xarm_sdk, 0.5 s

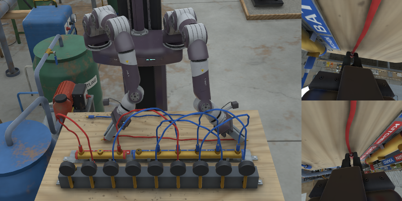R 484 -96 30, 26 -56 -78, 94 34 7, 13. L 490 460 29, 5 71 -71, -100 6 -1, 12. Base. Camera 1736 240 1084, -82 -9 -57, -8 100 -5
right.set_servo_cartesian([484.0, -95.9, 29.6, 174.7, 38.2, 106.3])
right.set_gripper_position(116)
left.set_servo_cartesian([490.2, 460.3, 29.2, -179.2, 45.1, -92.6])
left.set_gripper_position(108)
base.move(0.0, 0.0, 0.0)

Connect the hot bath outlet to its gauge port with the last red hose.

right.set_servo_cartesian([483.6, -88.6, 72.5, 170.5, 33.5, 100.1])
right.set_gripper_position(2)
left.set_servo_cartesian([489.4, 452.5, 72.6, -174.1, 41.0, -85.4])
left.set_gripper_position(3)
base.move(0.0, 0.1, 0.0)
